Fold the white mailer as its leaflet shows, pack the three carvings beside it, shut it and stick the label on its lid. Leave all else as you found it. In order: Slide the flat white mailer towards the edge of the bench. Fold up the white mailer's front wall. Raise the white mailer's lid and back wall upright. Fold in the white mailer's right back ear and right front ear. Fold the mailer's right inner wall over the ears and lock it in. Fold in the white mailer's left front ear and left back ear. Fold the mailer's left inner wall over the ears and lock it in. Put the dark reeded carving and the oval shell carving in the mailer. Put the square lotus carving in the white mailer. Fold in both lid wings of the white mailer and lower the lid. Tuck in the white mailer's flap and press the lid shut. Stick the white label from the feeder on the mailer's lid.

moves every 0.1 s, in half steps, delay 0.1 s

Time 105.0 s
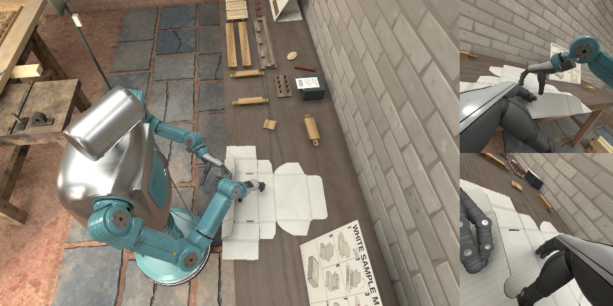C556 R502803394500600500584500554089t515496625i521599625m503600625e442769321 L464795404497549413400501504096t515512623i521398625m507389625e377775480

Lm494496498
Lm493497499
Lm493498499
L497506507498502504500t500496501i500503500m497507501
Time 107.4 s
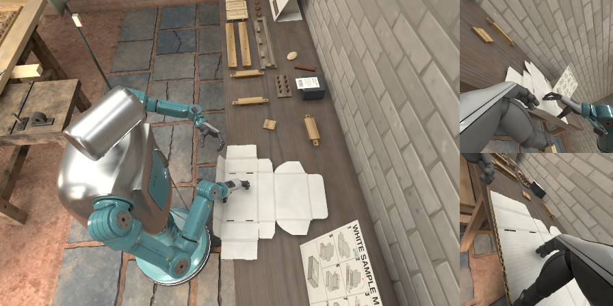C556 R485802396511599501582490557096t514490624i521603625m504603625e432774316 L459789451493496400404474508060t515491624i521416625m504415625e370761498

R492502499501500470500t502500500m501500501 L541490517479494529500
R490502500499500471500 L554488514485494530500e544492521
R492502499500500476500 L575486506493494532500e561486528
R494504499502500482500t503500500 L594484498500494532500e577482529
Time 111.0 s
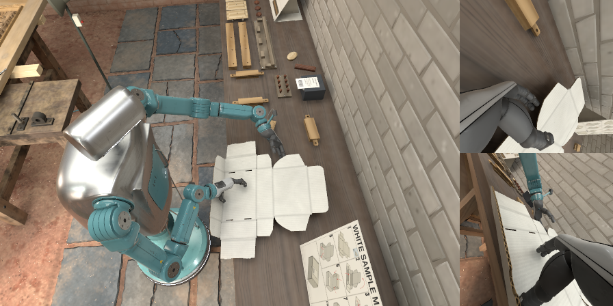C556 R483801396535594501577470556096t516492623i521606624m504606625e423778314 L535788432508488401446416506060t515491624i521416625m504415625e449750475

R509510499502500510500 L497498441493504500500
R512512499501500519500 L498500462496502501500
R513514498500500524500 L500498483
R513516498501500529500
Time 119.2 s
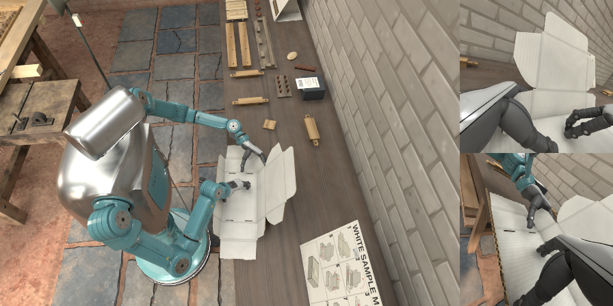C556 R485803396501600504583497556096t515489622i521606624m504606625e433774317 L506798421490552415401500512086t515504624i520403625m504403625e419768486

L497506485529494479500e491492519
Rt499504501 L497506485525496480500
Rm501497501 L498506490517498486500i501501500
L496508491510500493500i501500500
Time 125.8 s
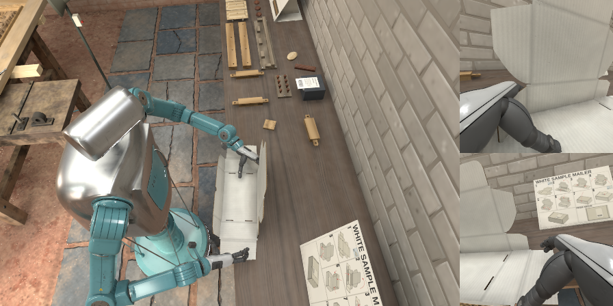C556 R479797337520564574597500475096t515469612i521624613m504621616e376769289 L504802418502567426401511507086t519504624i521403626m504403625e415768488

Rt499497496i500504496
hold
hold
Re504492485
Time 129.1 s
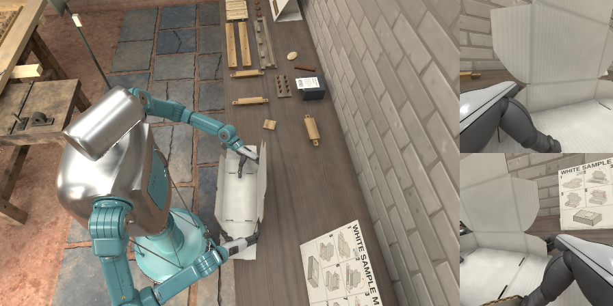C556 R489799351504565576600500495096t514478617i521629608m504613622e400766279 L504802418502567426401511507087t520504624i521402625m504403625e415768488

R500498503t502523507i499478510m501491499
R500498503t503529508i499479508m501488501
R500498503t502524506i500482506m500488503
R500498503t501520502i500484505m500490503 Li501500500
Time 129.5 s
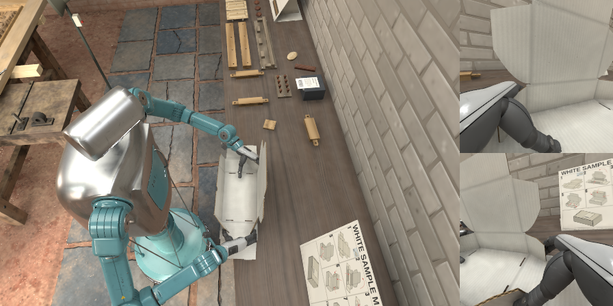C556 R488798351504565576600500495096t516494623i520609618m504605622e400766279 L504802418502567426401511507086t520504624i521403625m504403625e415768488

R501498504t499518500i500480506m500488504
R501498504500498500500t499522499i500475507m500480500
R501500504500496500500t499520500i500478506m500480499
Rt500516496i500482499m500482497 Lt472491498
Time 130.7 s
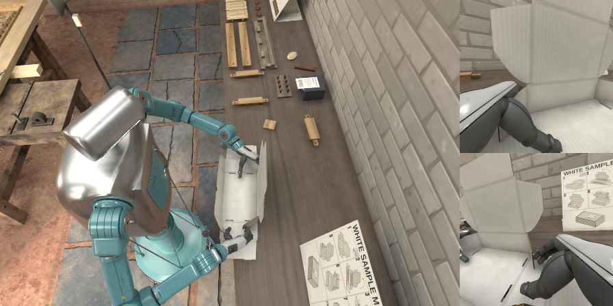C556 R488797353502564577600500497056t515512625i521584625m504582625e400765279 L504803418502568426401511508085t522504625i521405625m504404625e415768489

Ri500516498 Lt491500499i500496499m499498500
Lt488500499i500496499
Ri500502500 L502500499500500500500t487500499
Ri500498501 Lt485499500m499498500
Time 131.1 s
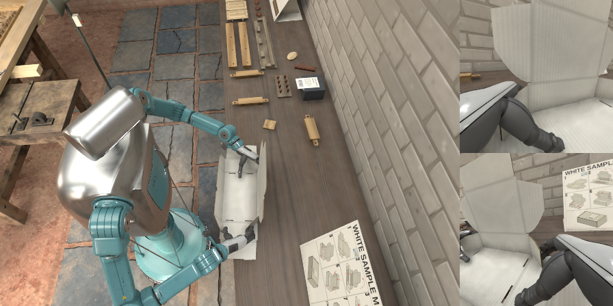C556 R488797353502564577600500498088t515497625i521605623m504596625e401765279 L504803419502568427401512509086t526505624i521404625m505404625e415768489

Ri500496502 Lt484499499
Ri500494502 L500508503t487498499m500501500
Ri500493502 Lt486498499m500501500
Ri500493501 L501514504
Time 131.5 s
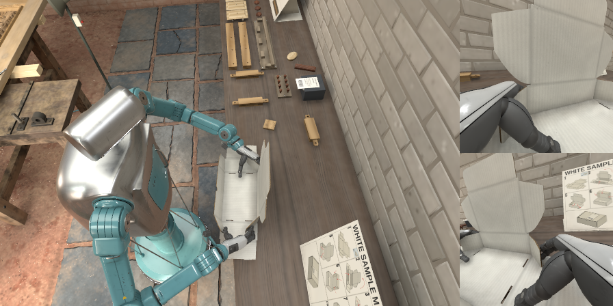C556 R488797353502564577600500498088t515497625i521603624m504596625e401765279 L504802418501567426401511509087t518505624i521403625m504402625e416767489

R498502501i500494501 L501520504504500495500t486498499
Ri500495501 L498526504507500493500
R498500501500498500500i500496500 L497534502507502493500t484496499
R501500504500496500500 L496536501507502493500
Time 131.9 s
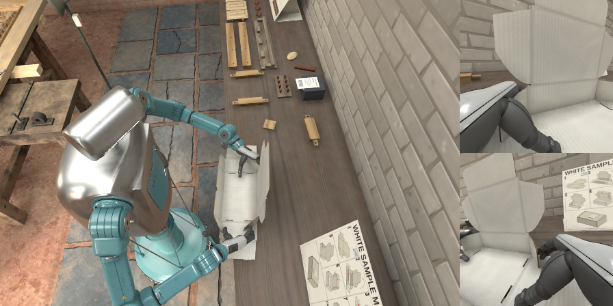C556 R488797353502564577600500498085t515497625i521597625m504596625e401765279 L504802418502568426401512508088t520506624i521403625m504403625e415767489

R501500509500494500500 L496536501t480495499
R502500513500490500500 Lt477494499
R503500518500488500500 Lt475494499
R505500521500486500500 Lt474494499
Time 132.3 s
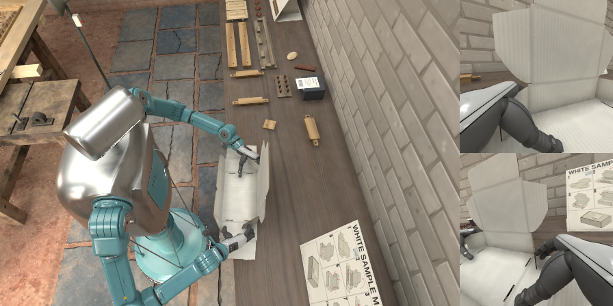C556 R487797354498564577600500502083t515497625i521594625m504596625e403764278 L504803419502568427401513509088t523505624i521403625m504403625e416767489

R506500525500486500500i501501501 Lt473493498
R506500530500486500500 Lt471493498
R509502533500488500500i501502500 Lt470493497
R510502535500492500500 Lt469492497
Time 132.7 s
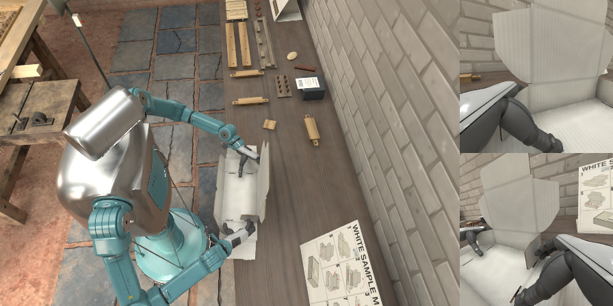C556 R487797359491564576599500512083t515497625i521594626m504596625e408764279 L504803419502568427401512509087t522505625i521403625m504403625e416767489

R508500536500498500500i501502500
R508500536500504500500 Lt469492496
R508502536500510500500i500502500
R508502536500516500500i500501499 Lt469492496
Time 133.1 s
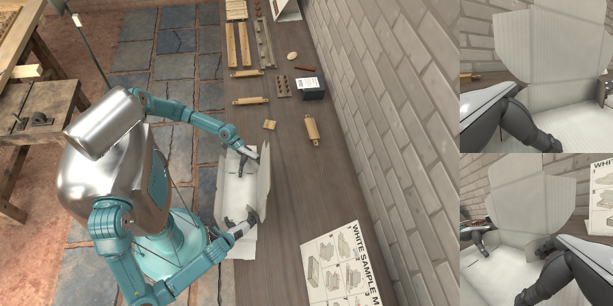C556 R489797366490564576599500514084t515497625i522596626m504596625e411768284 L504802419502568427401512509087t521505625i521403625m504403625e416767489

R507502534500520500500 Lt469491496
R504502534500522500500
R502502530498520501500i500499500
R499500523498516501500m500501500
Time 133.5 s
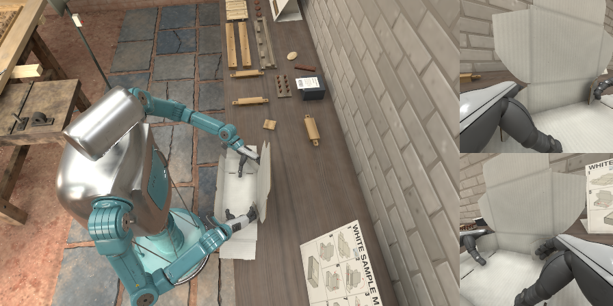C556 R490797374500564577600500501084t515497625i522597625m504596625e407775294 L504802419502568427401512509088t521505624i521403625m504403625e416767489

R491500511500508500500
R489502505
R494502502m500501500 Lt469490497
hold
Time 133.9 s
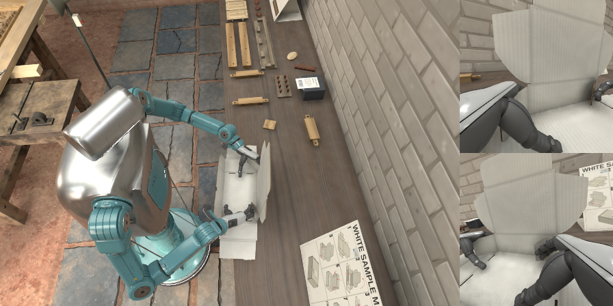C556 R488797376506564576600500493084t515497625i521596625m504596625e402778301 L504802419502568427401512509088t521505624i521403625m504403625e416767489

Ri500501500
Ri499501500
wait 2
R504504499
Ri500501500
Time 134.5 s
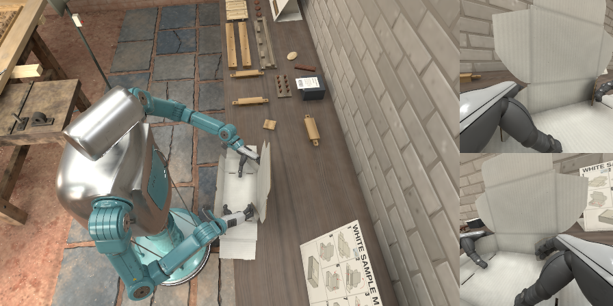C556 R488797377505564576600500493084t515497625i521596625m504597625e402778300 L504802419502568427401512509087t521505624i521403625m504403625e416767489

Lt469490497
hold
hold
R504502475t500497500i501504500m500503500 Lt470490497
R503502449500498500500t500492499i501510499m500508500
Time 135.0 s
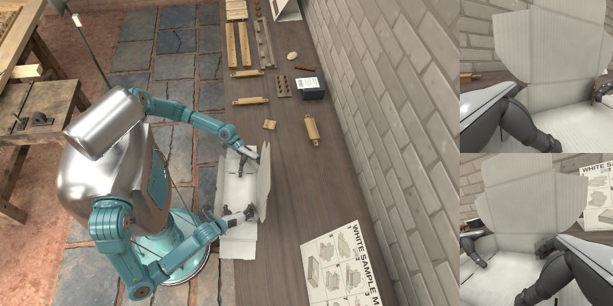C556 R488797376505564576600500493085t515497625i521596625m504597625e402778300 L504802419502568427401512509087t521505625i521403625m504403625e416767489

R502502426t500491498i501511497m500509500
R499502415501498502500i500510497
R499502408501496502500i500506497
R498502411500492500500i499500500 Lt470490496
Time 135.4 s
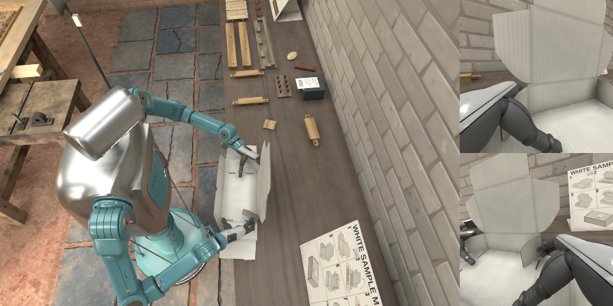C556 R487797360504564577600500495096t515488623i522609623m504606625e400771287 L504802419502568427401512509087t521504625i521403625m504403625e416767489

R501502443i500496502
R502502479i500498501
hold
hold
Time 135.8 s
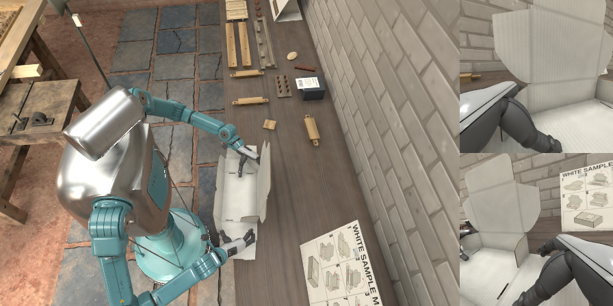C556 R487797350502564577600499498096t515488623i521606624m504606625e401761275 L504802419502568427401512509087t521505624i521403625m504403625e416767489

Lt470489497
Rt500502501m500499500
R497502485500502503500t500509501i500495501m500495500
R487502460500506503500
R470504450500510500500t500507501i500494501m500495500
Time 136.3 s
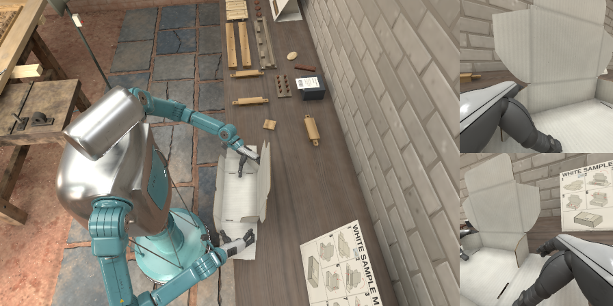C556 R486797349502564577600500497096t515491624i521604625m504605625e400761274 L504802419502568427401512509087t521505624i521403625m504403625e416767489

R450504460500514500500t500502500i500495500m500495500
R445502487500516500500t500502500i500499500m500499500
R453502516500516500500t500507501i500497501m500499500
R479502532500510500500t500499500i500499500m500498500
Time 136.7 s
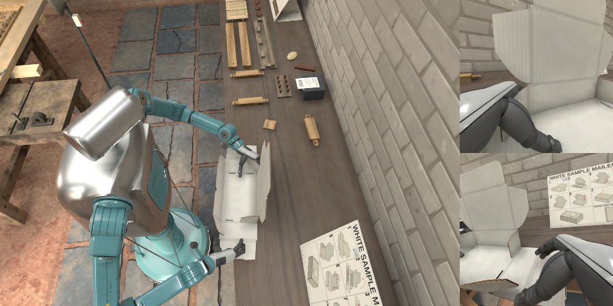C556 R477797341509564576599500488085t515498624i521597625m504599625e387757271 L504802419502568427401512509087t521504624i521403625m504403625e416767489

R506502537t500498500
R528500529500496500500 Lt470489497
R537502521500492500500
R538502515498490501500
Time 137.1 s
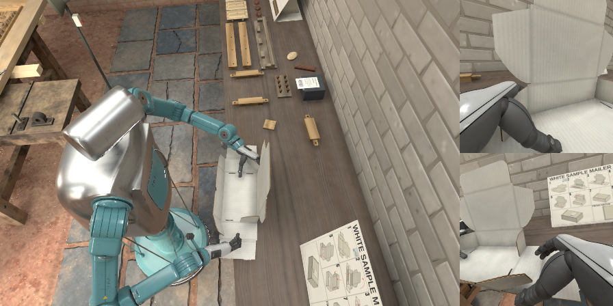C556 R476797348512564576599500485084t515498625i521596626m504597625e383764279 L504802419502568427401512509087t521504624i521403625m504403625e416767489

R539502517498488501500
R537500518500486500500
R533500519500486500500
R522502514501490502500
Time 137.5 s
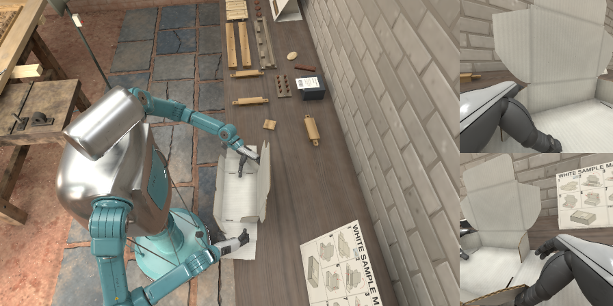C556 R483797351505565576600500493084t515497624i521596626m504597625e395764278 L504802419502568427401512509087t521504624i521403625m504403625e416767489

R512502506
hold
Rt500501500
hold
R507500510500494500500
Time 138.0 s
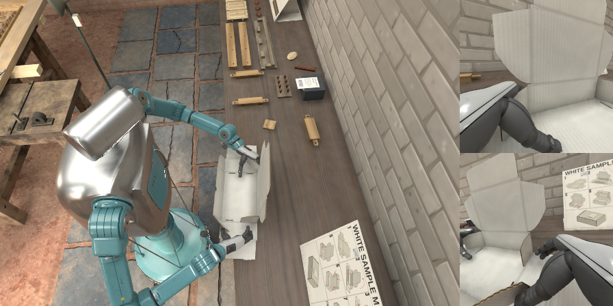C556 R486797353501564577600500498085t515497624i521596626m504597625e400764277 L504802419502568427401512509087t521504624i521403625m504403625e416767489

R512500524500484500500
R513500530500480500500t501501500
R511500529500482500500
R509500530500486500500
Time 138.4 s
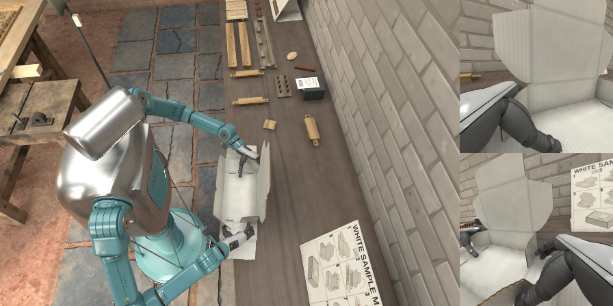C556 R487797357495564577600500507084t514497624i521596626m504597625e406763277 L504802419502568427401512509087t521504624i521403625m504403625e416767489

R509502533500490500500
R508502536
R509502538
R509502538500506500500
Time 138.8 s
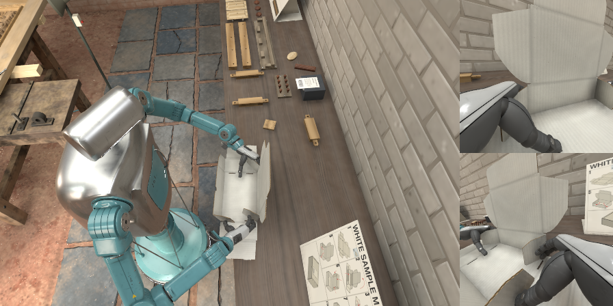C556 R488797363489564576599500515084t515498624i521596625m504597625e411765280 L504802419502568427401512509087t521504624i521403625m504403625e416767489

R508504536500512500500t502501501
R506502537500518500500
R505502535498522501500
R504502534500522500500
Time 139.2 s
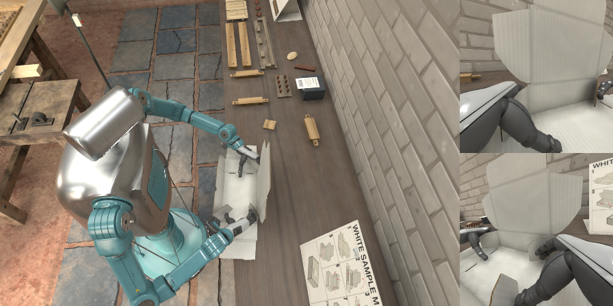C556 R489797370494564576600500508083t515498625i521596626m504596625e410771288 L504802419502568427401512509087t521504624i521403625m504403625e416767489

R503502529500520500500t501500500
R498502521500516500500
R490502510t500499499
R490502502
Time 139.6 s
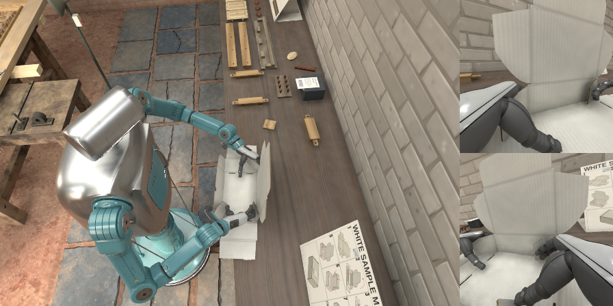C556 R489797376505564576600500494082t516499625i521596626m504596625e404778299 L504802419502568427401512509087t521504624i521403625m504403625e416767489

Rt500498499
hold
Rt500497500
Rt499498500
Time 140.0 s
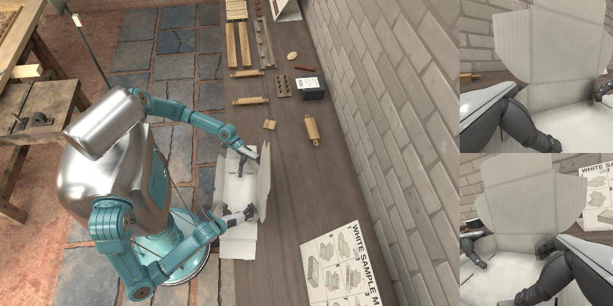C556 R488797376506564576600500493083t516498624i521596626m504596625e402778300 L504802419502568427401512509087t521504624i521403625m504403625e416767489

R504504485t499492500i500506500m500505500
R504504461500498500500t499487497i500509499m500510500
R504502436500496500500t500487496i500510497
R501500418t500490497i500509497e499452418 Lt470488497
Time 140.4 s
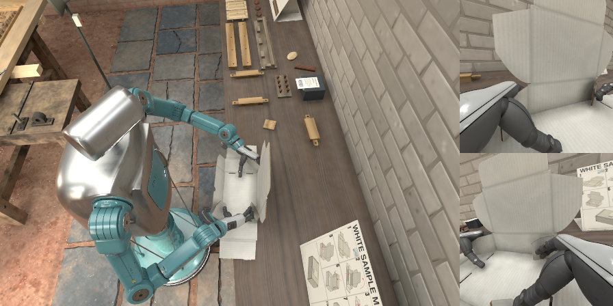C556 R488797373506564576600499493095t515491624i521602626m504601625e402776296 L504802419502568427401512509087t521504624i521403625m504403625e416767489

R500502410500498503500t500494497e497440409
R498502406501494502500t500501501i500503499 Lt470488498
R501502428500494500500t500505502i500499501
R502502464 Lt470488497
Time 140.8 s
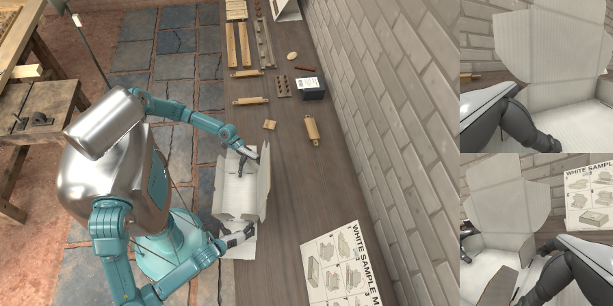C556 R487797354503564577600500496096t515482621i521609623m504606625e401764277 L504802419502568427401512509087t521504624i521403625m504403625e416767489

Ri500498501
hold
hold
hold
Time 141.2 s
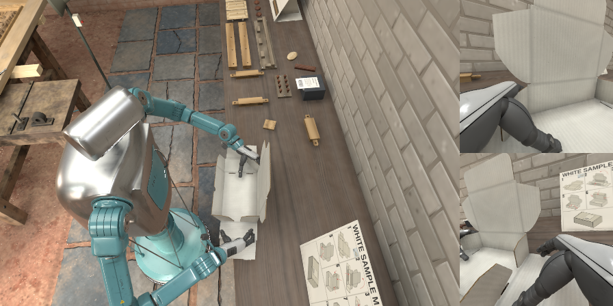C556 R487797350502564576600500497096t515487623i521606624m504606625e402760273 L504802419502568427401512509086t521504625i521403625m504403625e416767489

R483502473506496501500t500501500
R466500445511492502500
R464502435511494502500e494410436
R473502444508496501500e477450467
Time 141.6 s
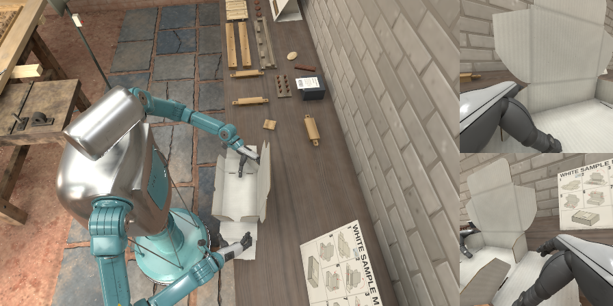C556 R483797345500561579600500501096t515488623i521606624m504606625e401751266 L504802419502568427401512509086t521504625i521403625m504403625e416767489

R474502452508496501500e455492495
R471502452513496501500e433522516
R463506443518496502500e415540533
R454512437524498500500
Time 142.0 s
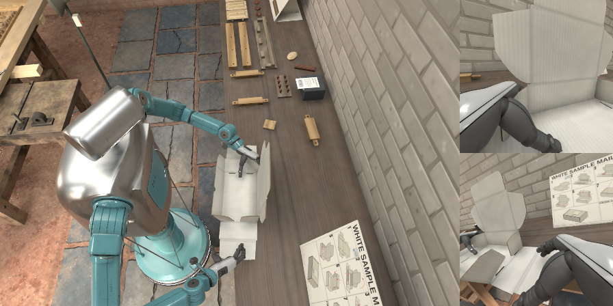C556 R476797333497556583600501503096t515488623i521606624m504606625e392747263 L504802419502568427401512509086t521504625i521403625m504403625e416767489

R451522444532500500500
R453530457537502501500
R458534468538504502500
R465544481537506501500 Lt470489496
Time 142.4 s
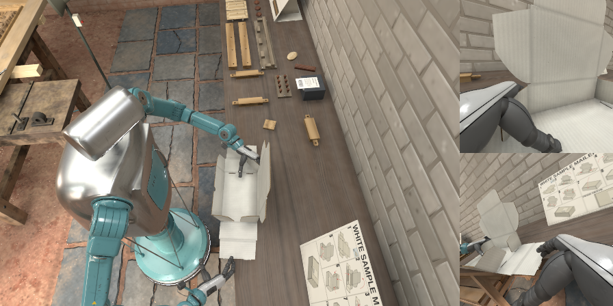C556 R465800322497536593600500503096t515488623i521606624m504606625e377757274 L504802419501568427401512509086t521504625i521403625m504403625e416767489

R477562499537510501500
R493566522532512500500
R505548548523510501500
R509522562513510501500
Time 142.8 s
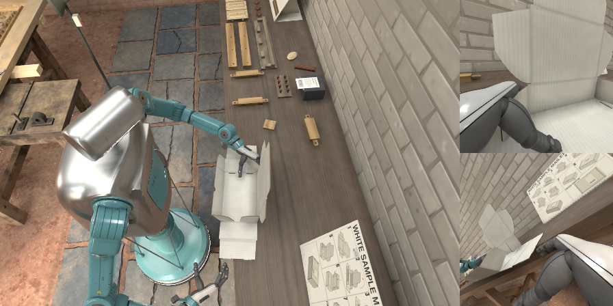C556 R460810321504511599600500496096t515488623i521606624m504606625e377768288 L504802419502568427401512509087t520504624i521403625m504403625e416767489

R509500562506508501500e483512529
R506478550501506502500e474498511
R499456530498504501500e463482492 Lt470489497
R495440513495502503500 Lt470488497
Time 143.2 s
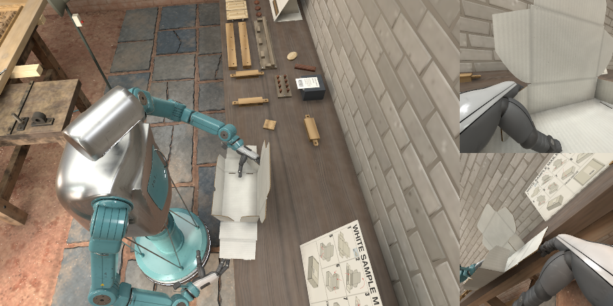C556 R461810333510504599600500490096t515488623i521606624m504606625e374772295 L504802419502568427401512509087t520504624i521403625m504403625e416767489

R500432510493500507500
R511430516494498512500
R525430522493500517500 Lt471487497
R528440526492502513500 Lt471487498
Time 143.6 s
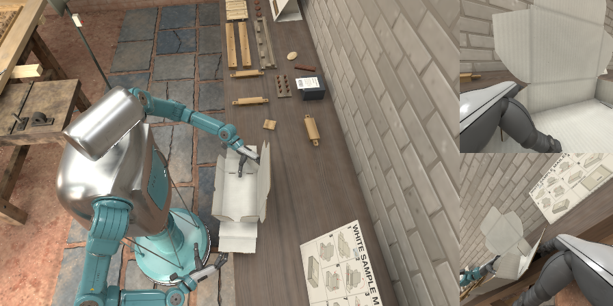C556 R461797336510509599599505490096t515488623i520605624m504606625e368764287 L504802419502568427401512509087t520504624i521403625m504403625e416767489

R521462527493510497500i501501500 Lt471486498
R514482527495516482500
R507494527495518472500i502501500
R504500527495520469500
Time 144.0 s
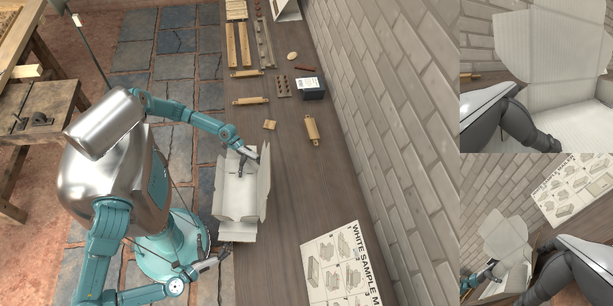C556 R465788341516514598598504483096t515488623i520605624m504606625e367761283 L504802419501568427401512509086t521504625i521403625m504403625e416767489

R504502527494520467500
R505502528494520467500e474534606
R505500528494520467500i501501500e484526602
R505500531497518468500e491524606
